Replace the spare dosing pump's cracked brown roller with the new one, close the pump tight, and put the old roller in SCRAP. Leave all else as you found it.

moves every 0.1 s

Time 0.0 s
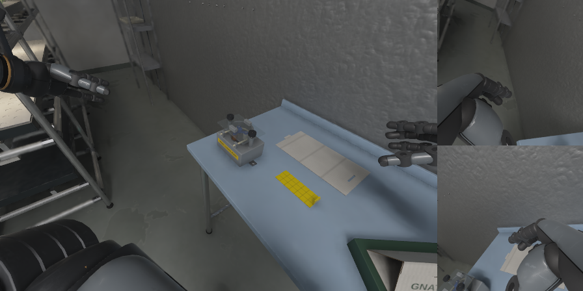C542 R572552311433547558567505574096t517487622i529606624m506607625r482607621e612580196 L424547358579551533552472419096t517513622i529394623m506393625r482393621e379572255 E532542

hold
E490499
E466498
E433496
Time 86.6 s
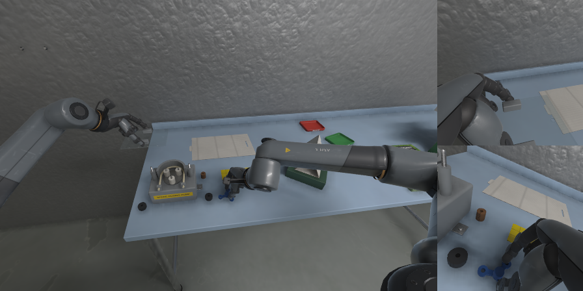C539 R504631350473596495495504600012t516527624i525566625m506544575r487540567e600559301 L425596384556583508521495402051t517498624i528406625m506455564r486457556e385575272 E486539

R496508498500499501500
hold
hold
Rt501503500i500498500
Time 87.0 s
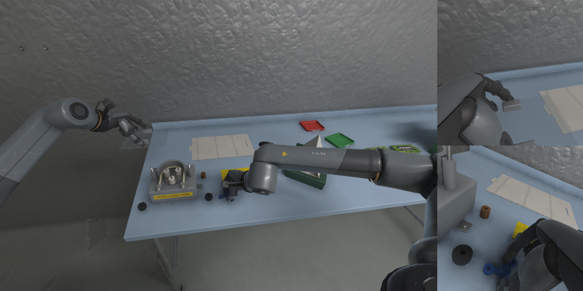C539 R503633350472596495494504600011t516527624i525566625m506544575r487540567e600560302 L425596384556583508521495402051t517498624i528406625m506455564r486457556e385575272 E486539

Rt500507500i499494500
hold
Rt500504499
Rt501506498i500494498m500500499r500500499
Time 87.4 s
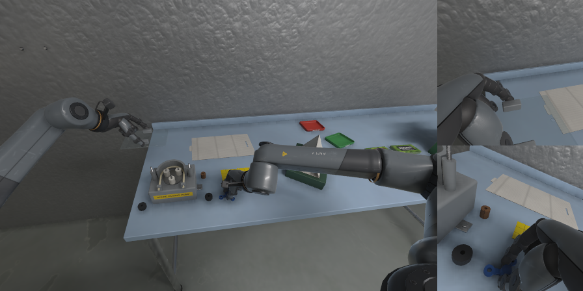C539 R503633350472596495494504600004t516532624i525561626m506544575r487540567e600560301 L425596384556583508521495402051t517498624i528406625m506455564r486457556e385575272 E486539

Rt501509497i499491497m500500497r500500497
Rt501505499i500495498
Rm500500497r500500497 Lt504475499i498525499
Rm500500497r500500497
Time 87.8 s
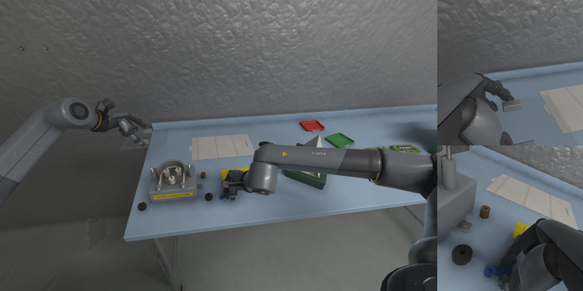C539 R503633350472596495494504600002t516533623i525560625m506544572r487540563e600560301 L425596384556583508521495402051t517498624i528406625m506455564r486457556e385575272 E486539

Rt501505499m500500497r500500497
Ri499495499m500500497 Li498523500
Rt501506499m500500497r500501498 Lt504478500i498520501
R500494500i499494498 Lt503479500i498519501
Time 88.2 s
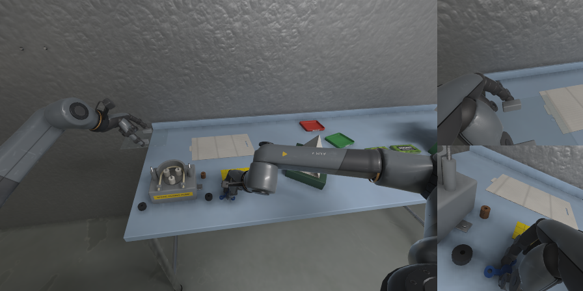C539 R503633350472596495494504600002t516534624i525560625m506544568r487541560e600560301 L425596384556583508521495402051t517498624i528406625m506455564r486457556e385575272 E486539

R500484500m500500498r500501498 Lt503480500i498518501
R500469500t502506498 Lt503478500i498523500
R500455500m500501498 Lt503475499i498526499
R498447500500501500500t502507498i500493498r500501499
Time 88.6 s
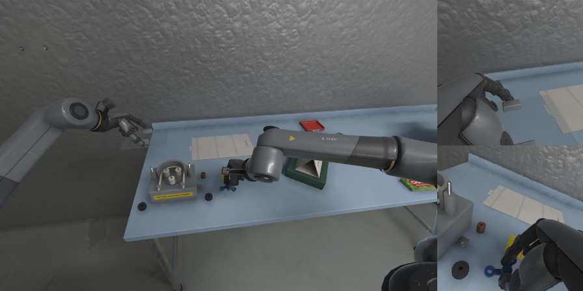C539 R503618350472596495494503600002t516534623i525560625m506544566r487542559e601554300 L425596384556583508521495402051t517498624i528407625m506455564r486457556e385575272 E486539

R496445501500502500500t502508498i500492498m500501498r500501498
R487451502500505500500t502509498i499491497 Li498523500
R473459503500511500500t502510497i499490496 Lt503476499i498521500
R462473504499515500500m500500499 Lt503478500i498520500
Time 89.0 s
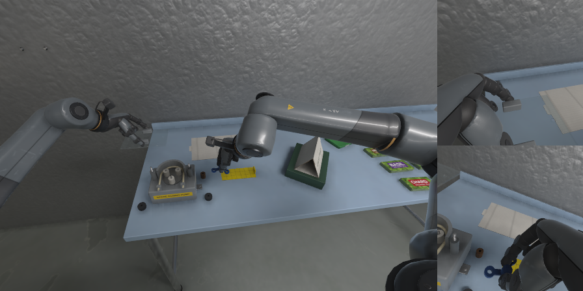C539 R495598351472596499506503600002t516534623i525559625m506545564r486542557e597549305 L425595384556583508521495402051t517498624i528407625m506455564r486457556e385575272 E486539

R456488504499517500500 Li498519500
R455497505500518500500 Lt503480500i498518500
R455499504501519500500 Lt503481500
R455500503501519500500 Lt503482500i498517501
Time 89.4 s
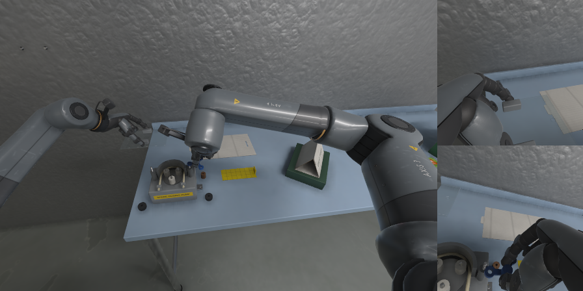C539 R476596353472596506533504594001t516534623i525559624m506545564r486542557e574553321 L425596384556583508521495402051t517498624i528406625m506455564r486457556e385575272 E486539

R455500504500519500500 Lt503483500i498515501
R457504504500518500500 Lt503485501i498514501
R460512503500516500500e444500506 Lt503486501i498513501
R472518502501511500500e459497501
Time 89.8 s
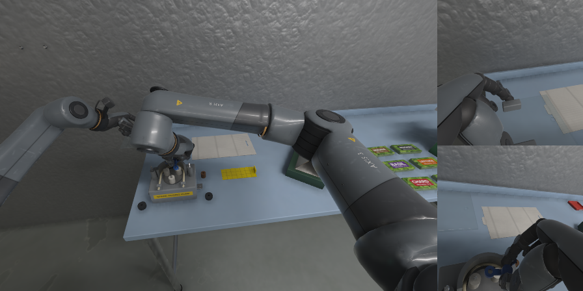C539 R458599355475596512556504582001t516534623i525559624m506545564r486542557e547553327 L425595384556583507521495402051t518498624i528406625m506455564r486457556e386574272 E486539

R488520501501505500500e483500500 Lt502485500i498516501
R499516500 Lt502481500i498520501
Lt502479500i498522501
R501500500 Li498522500
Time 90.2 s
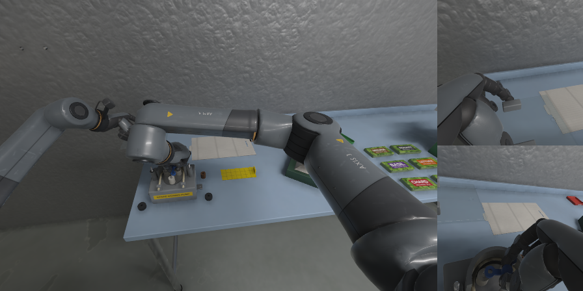C539 R456605356475596514559504581001t516534623i525559624m506545564r486542557e542555327 L425595384556583508521495402051t517498624i528406625m506455564r486457556e385575272 E486539

hold
Lt503476499i498524499
Lt503475499
R500500500500501500500 Lt503476499i498521500
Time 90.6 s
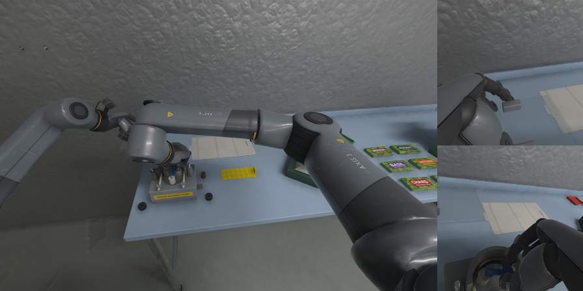C539 R456605356475596513558504581001t516534623i525559624m506545564r486542557e542555327 L425595384556583508521495402051t517499624i528407625m506455564r486457556e385575272 E486539

R499502500500506500500 Lt503478500i498520501
R497503499500510500500 Lt503481500i498517501
R496504499499512501500e486498499 Lt503484501i498515501
R496504499499511501500e487494499
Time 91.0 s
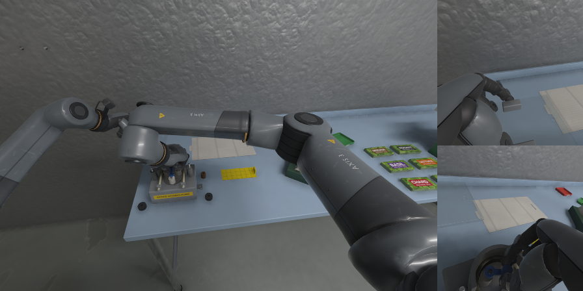C539 R455606356476596516570505571001t516534623i525559624m506545564r486542557e538555327 L425595384556583508521495402051t517498624i528406625m506455564r486457556e386575272 E486539

R498504499500507500500e490496499 Lt503483500i498518500
R500505500e497498500 Lt503479500i498521500
R501506500e500501500 Lt503475499i498525500
R500505500 Lt503477499i498521500
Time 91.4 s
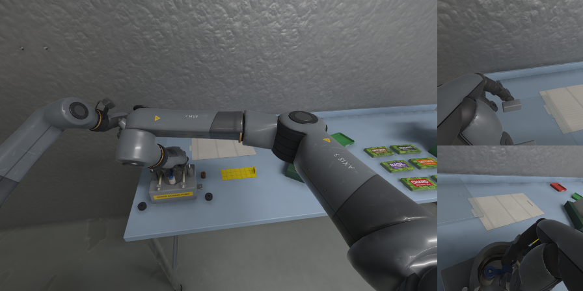C539 R455609356477596517573505568001t516535623i525560624m506545564r486542557e535554326 L425595384556583508521495402051t517498624i528407625m506455564r486457556e385575272 E486539

R500503499 Lt503478500i498519501
Lt503480500i498518501
Rt504509498 Lt502482500i498517500
R500500500 Lt503481500i498519500
Rt503508498i499491497 Li498520500
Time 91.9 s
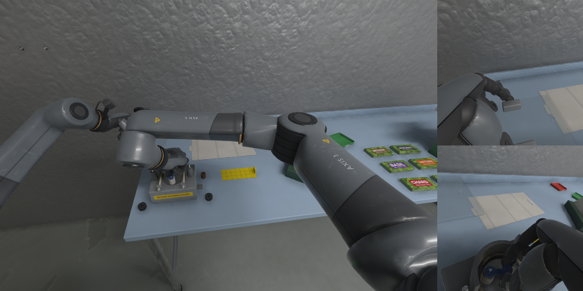C539 R455609356477596517573505569002t516534623i525560624m506545564r486542557e535555326 L425596384556583508521495402051t517498624i528406625m506455564r486457556e385575272 E486539

Rt501504499i500496499 Lt503482500i498516501
Rt499500500i500501500 Lt502485500i498514501
Rt499499500i500501500 Lt502486501i498513501
Rt500498500i500502500 Lt502487501i498512501
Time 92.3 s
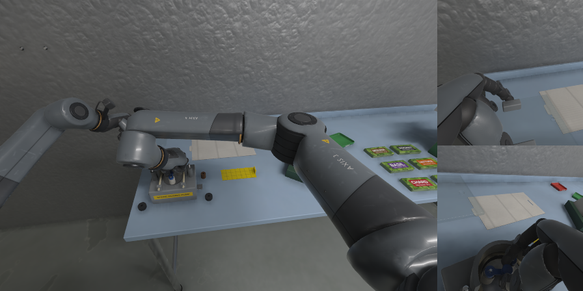C539 R455610356477596517573505569003t515533624i525561625m506545564r486542557e535555326 L425596384556583508521495402051t517498624i528406625m506455564r486457556e385575272 E486539

Rt500497500i500502500 Lt502488501
Rt500496500i500504500 Lt502486501i498515501
Rt500496500i500503500m500500502r500499501 Lt502481500i498520501
Rt501496500m500499505r500499505 Lt502479500i498521501
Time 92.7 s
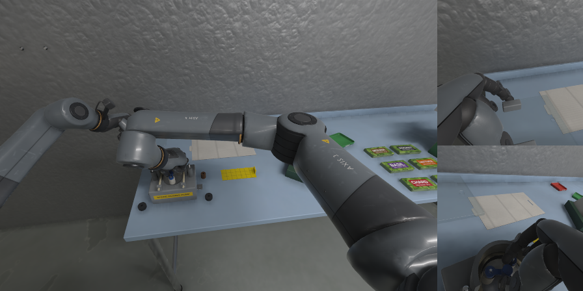C539 R455610356477596517573505569009t515530624i525565625m506545564r487542557e535555326 L425596384556583508521495402051t517498624i528406625m506455564r486457556e385575272 E486539

Rm500498507r500498506 Lt503478499i498522500
Rm500499507r500498506 Lt503476499i498524499
R500491500m500500506r500499505 Lt504474499i498526499
R501481500e501486501 Lt504475500i498522500
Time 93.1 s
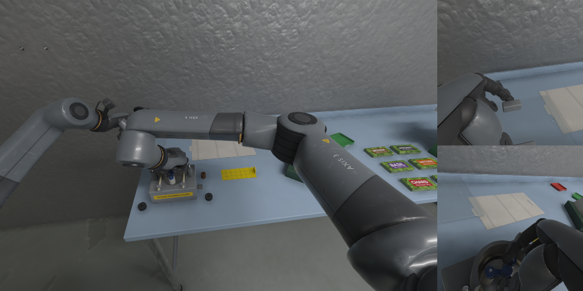C539 R455609356477596517573505569010t516527624i525565625m506543571r487540563e535554326 L425596384556583508521495402051t516499624i528407625m506455564r486457556e385575272 E486539

R503471499500498501500e506477501 Lt503478500i498519500
R507467498500495502500t500498500i500502500m500500501r500500501e515476501 Lt503481500i498516500
R515476498500490503500t501494500i501506500m500500501r500500501 L505499495t503482500
R523491497501485505500 L512500489t503483501i498515501
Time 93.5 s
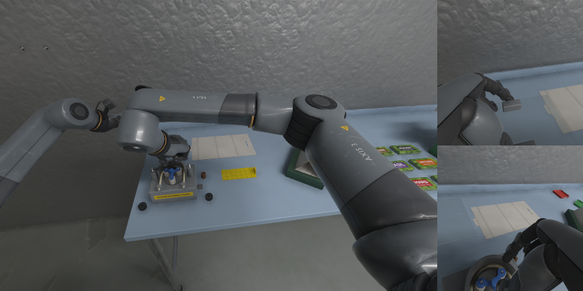C539 R457597355474595516569506573012t516526624i525566625m506544574r487540566e542545327 L425596383556583508521495402051t517498624i528406625m506455564r486457556e385575271 E486539

R527499497501482506500 L521501480500500499500t503486501i498513501
R528501497501482506500 L529501471t503488501i499511501
R527500496501482506500 L533502466t502487500i498514501
R526499495501482506500 L533503465t502483500i498518501e492507483
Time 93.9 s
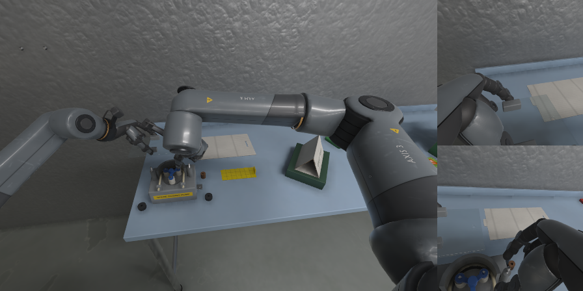C539 R468596354463592510547509588019t517522624i526571625m506544575r487540567e565545323 L435596373557582508521495402051t518498624i528406625m506455564r486457556e381577264 E486539

R527500496501482506500 L530506468500500499500i498519501
R527500498501483506500 L527507473i498516501
R526500498501483506500 L521508480t502484500i498515501
R526501497501482506500 L515507485
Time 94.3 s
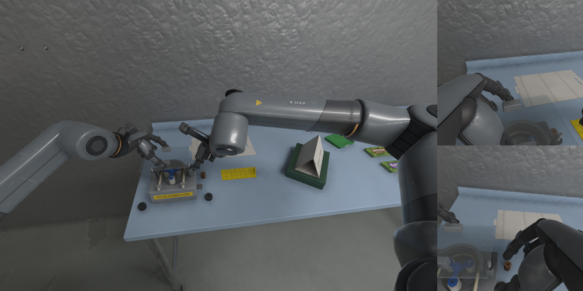C539 R480596352452588499517511598020t517521624i526571625m506544575r487540567e587545313 L449599359557582508521495402051t517498624i528406625m506455564r486457556e378579259 E486539

R526503497501482506500 L508505491
R526506497501483506500 Lt502485501i498514501
R522520498501485506500 Lt502486501
R518538499501488505500 Li499513501
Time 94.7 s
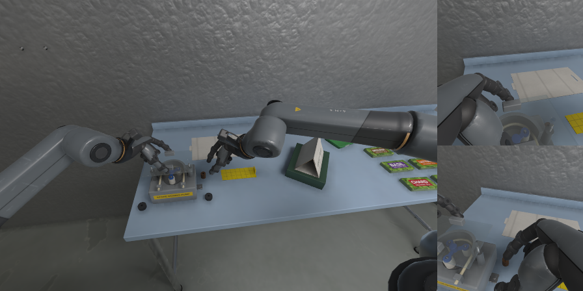C539 R491600350447584487490509599020t517521624i526571625m506544575r487540567e601544300 L451601357558581508521495402051t517498624i528406625m506455564r486457556e378580258 E486539

R510550500501493502500 Lt502485500i498516500
R503553500 Lt502480500i498520500
R500545499 Li498521500
R500532499 Lt502481500i498516501
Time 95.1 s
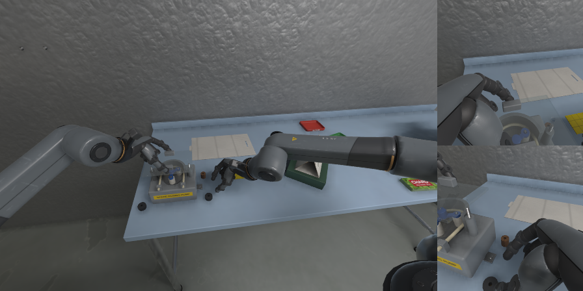C539 R493621350446583484484508598020t517521624i526571625m506544575r487540567e601553300 L451601357558581507520494402051t516499624i528407625m506455564r486457556e378580258 E486539

R500516499500500500500 Lt503484500i499514501
Lt503486501i499512501
R500500499
Lt502488501i499512501
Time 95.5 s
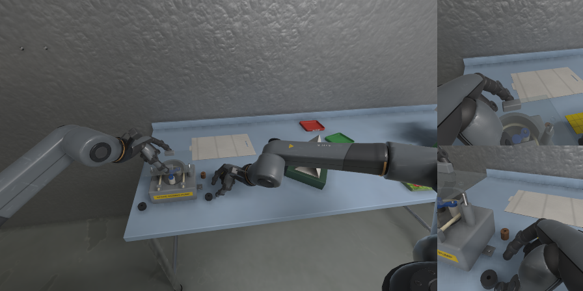C539 R493626350446583484484508598020t517521624i526571625m506544575r487540567e601555301 L451601357557581507520494402051t517498624i528406625m506455564r486457556e378580258 E486539

Lt502485500i499516501
L501501499t502482500i498518501
L501504499i498519501
L501505499t502483500i498516501
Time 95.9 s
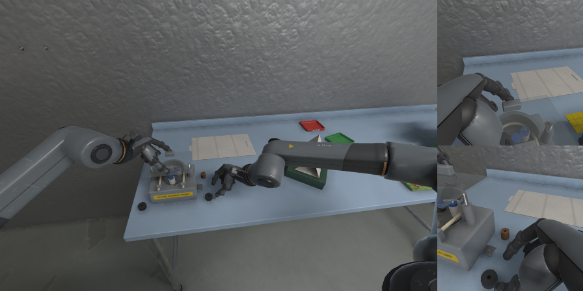C539 R493625350446583484484508598020t517521624i526571625m506544575r487540567e601555301 L451602357557581507520494402051t517498624i528406625m506455564r486457556e378580258 E486539

L500505500
R500500500 L500505500i498518500
L500506500
L500506500i498515501
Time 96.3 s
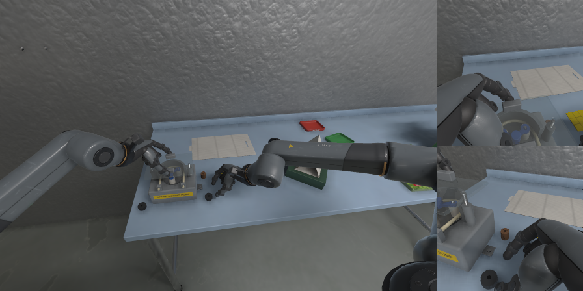C539 R493626350446583484484508598020t517521624i526571625m506544575r487540567e601555301 L452604357558581507520494402051t517499624i528407625m506455564r486457556e379581258 E486539

L500505500t502484501i498513501
L500505500t502487501i499511501
L500506500t502488501i499510501
L500506500t502486501i499514501
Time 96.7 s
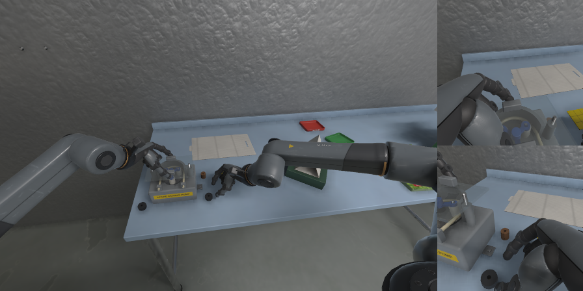C539 R493626350446583484484508598020t517521624i526571625m506544575r487540567e601555301 L451607357557582507520494402052t517499624i528406625m506455564r486457556e379582257 E486539

L500505500t502483501i498516501
L500503500t502481500i498519500
Lt502479500i498520500
L500501500t502477499i498522500
Li498520500
Lt502479500i498518501
Lt501490501i499509501
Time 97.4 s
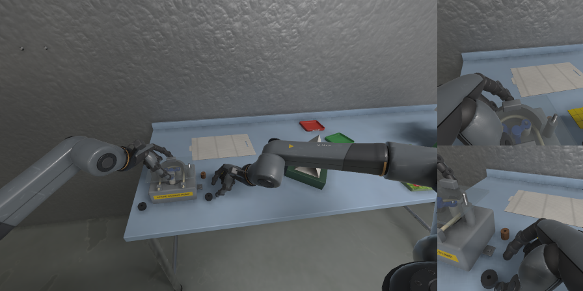C539 R493626350446583484484508598020t517521624i526571625m506544575r487540567e601555301 L451608357558581508520495402051t517499624i528407625m506455564r486457556e379583257 E486539

Lt500500501i500501500
Lt500501500i500499500
Lt500502500i500499500
Lt500501500i500498500
Lt500502500i500498500
Lt500503500i500497500
Li500499500
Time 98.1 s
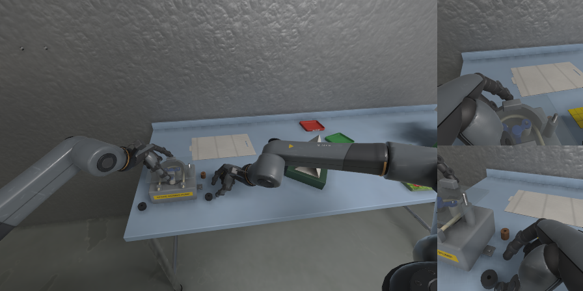C539 R493626350446583484484508598020t517521624i526571625m506544575r487540567e601555301 L451608357557582507520494402059t517504624i528402625m506455564r486457556e379583257 E486539

Lt500501500
hold
L500496500
L500491500
L498484497t500501500m500501504r500501504
L493478493500498500500t500502500i500499500m500501507r500501505
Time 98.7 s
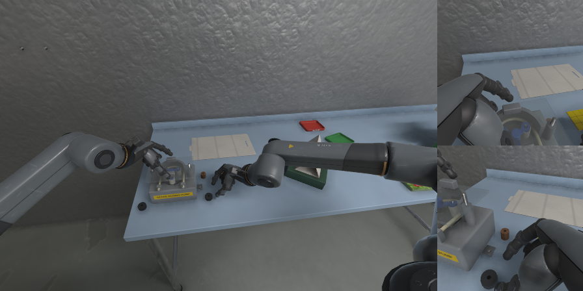C539 R493626350446583484484508598020t517521624i526571625m506544575r487540567e601555301 L451605357558581507520494402058t517504624i528402625m506455564r486457556e378581257 E486539

L484481487499496501500t500496500i499506500m500500511r500502510
L474491480499494501500t500489500i499512500m500500508
L467498476499492500500i499512500
L466500475499492500500t500492499i499511500
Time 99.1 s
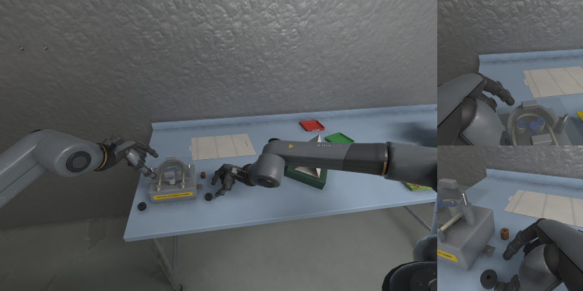C539 R493626350446583484484508598020t517521624i526571625m506544575r487540567e601555301 L441599349556582512530494405045t517496624i527412625m506456575r487460566e372576247 E486539

L467502475499492500500t500491499i499512500e488488462
L468506476499492500500t500490500i499512500
L471513478498493500500t500489500i499511500
L475522482499494500500t500491500i499505500
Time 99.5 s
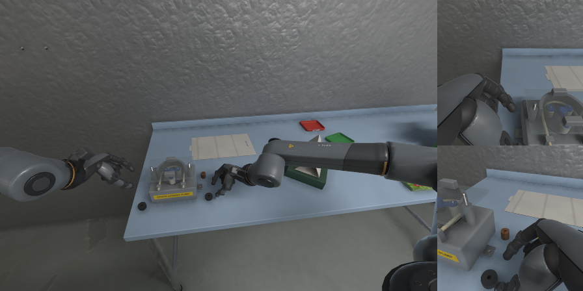C539 R493625350446583484484508598020t517521624i526571625m506544575r487540567e601555301 L428601340555582517540493408030t517487624i526424625m506457575r487460567e367569230 E486539

L482532488499496500500t500503500
L490538494t500497499i499508498m500500499r500500499
L496540498500499500500t500501500i500501500m500499500r500501500
L499539500t500495500
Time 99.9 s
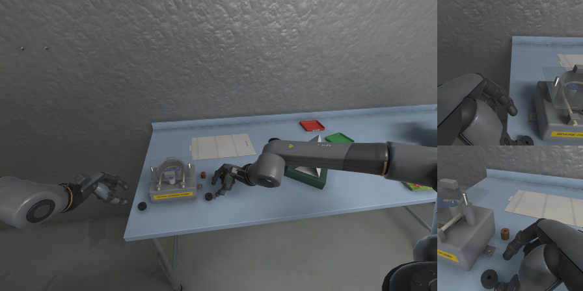C539 R493625350446583484484508598020t517521624i526571625m506544575r487540567e601555301 L421617335554582519544492411021t517482623i525432624m506456574r487460566e368571224 E486539

L500533500t501495500i500502500r500501500
L500523500t501486498i499512497m500500497r500500498
L500513500t500499500i500501500m500501500r500499500
Li500495501
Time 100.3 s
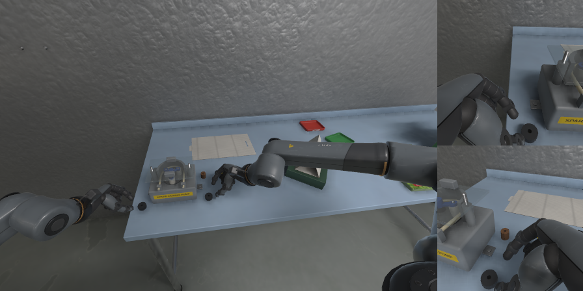C539 R493625350446583484484508598020t517521624i526571625m506544575r487540567e601555301 L421628335554582519544492411010t517473623i525438623m506456573r487460565e369576224 E486539

hold
Lm500500501
hold
R497502499 L503502501i500499500
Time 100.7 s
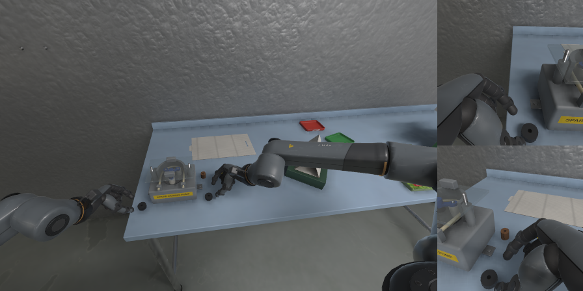C539 R493625350446583484484508598020t517521624i526571625m506544575r487540567e601555301 L421628335554582519544492411019t517479623i526430625m506457575r487459567e369577224 E486539

R493507497 L507507503
R490512496 L509511504
R489514495 L510514504
R490514496t500505500i500495500 L510514503t500495500i499505500
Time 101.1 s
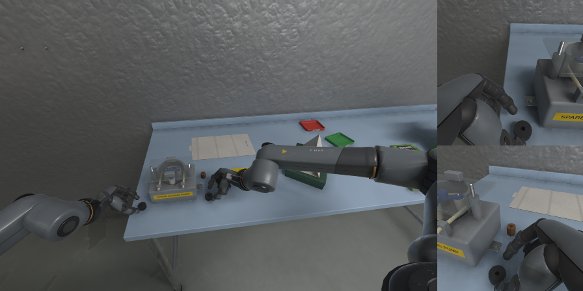C539 R489630348446583484484508598020t517521624i526571625m506544575r487540567e599559303 L425633336554582519544492411020t517479624i526429625m506457575r487459567e371581226 E486539

R492513497 L508512502
R496509498t500505500 L504508501t500495500i499506500
R499503499t500501500 L502504500t500496500
Rt500511498i499489497m500500499r500500499 Lt500496499i499505499
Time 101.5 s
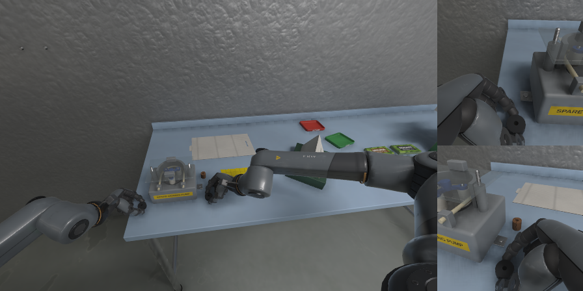C539 R487634347446583484484508598013t517526624i525567625m506544575r487540567e597562304 L427636337554582519544492411012t517474624i525435625m506457575r487459567e372584227 E486539

Rt502525491i498475490m500500497r500500497 Lt501486496i499514495m500500497r500500498
Rt504537484i497465482 Lt502478493i498523491r500500497
Rt505533486i498470485m500500497r500500497 Lt502484495i499516494m500500497
Rt506529489i498471487m500500497r500500497 Lt502483495i499516494m500500497r500500497
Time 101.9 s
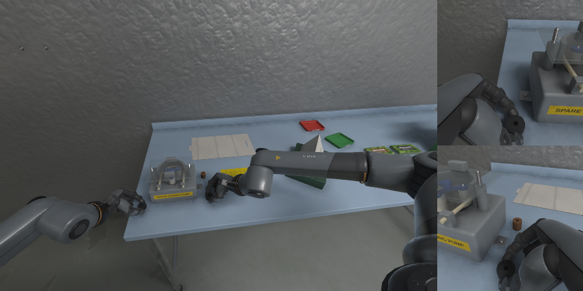C539 R487633347446583484484508598007t514530622i525564624m506544572r487540564e597562304 L427636337554582519544492411008t516472623i525437624m506456572r487459564e372584228 E486539

R500496501t507525491i498475489m500500497r500500497 L499496500t503482494i499518493m500500497r500500497
R500487501t506521493i498478491m500500497r500500497 L499487500t503482495m500500497
R499473500500500501500t506517495i498483494m500500497r500500497e504481499 L500472500500500501500t504485496i499514495m500500497r500500497
R500459500t506513497i499487496m500500497e505475497 L500458499t503492499i499508498m500500497e494484501
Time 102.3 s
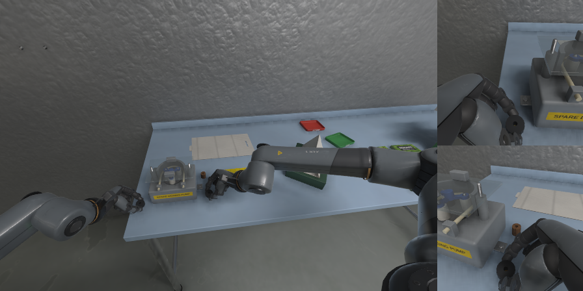C539 R487630347446583484484508598008t514529623i525564624m506544569r487540560e598558304 L427633337553582519544491411008t515471623i525437624m506456569r487459561e371581227 E486539

R500450500t505510497i499489497m500500497r500501497 L500450499t503495499i499505498m500500497r500500497
R500447500t504509498i499491498m500500497 L501448499t503495499m500500497r500499497
R496450503t502509498i499492498 L504450504500499500500t503495499i500505499
R488453509500498500500t502510498i499489497m500501498r500501499 L508455513500496500500m500499498r500499499
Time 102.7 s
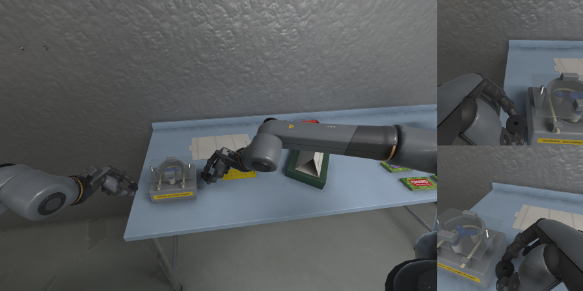C539 R487608347446582485484508598010t518528623i525565625m506544565r487541557e600548302 L427611337553583519545492411010t516473623i525436624m506456565r487459558e368572230 E486539

R478466518500496500500r500502499 L514467526500493500500t501492498i499508498r500499499
R467483526499493500500t502512497 L520483538500490499500t501490498i499510497
R466498526499493500500t502511497i499490497 L520498537501490499500t501493499i499507498m500499499r500499499
R476508518500496500500t501510498i499491498 L514506526501492500500t502492499i499507498
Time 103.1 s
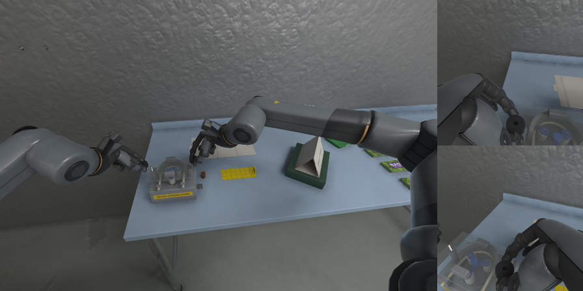C539 R475596356448583479475509597010t517528623i525564625m506545564r486543556e590550311 L435600351550582526556492418010t516472623i525437625m506455564r486458556e372575247 E486539

R487508508 L508506513t502491498i499509497
R496503501 L503502502501498500500t502494498i500506498
Rt502508498i499492497 Lt502496499i500504499m500501501r500500501
Rt502506499i499494498m500500501r500500501 Lt502497499i500503499m500501502r500501502
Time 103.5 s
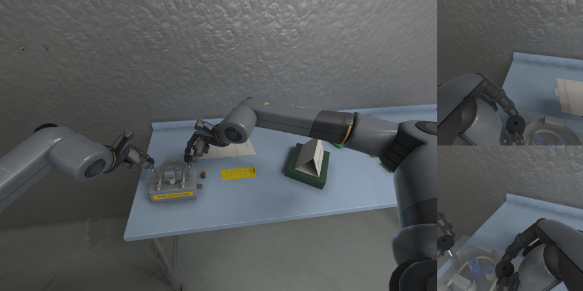C539 R471598359448583479474509596010t517528624i525564625m506545564r486543556e586552314 L437601355549582529560492420011t517473623i525436625m506455563r486457556e374577252 E486539

Rt502505499i500496499m500500502r500499502 Lt501495499i499505499
Rt501505499m500499503r500499503 L500500501t501494499
R500500500500499500500t501507499i499495499 L500500500t500493499i499507498
R500502500t501506499 L500502499t501493499m500500499r500499499
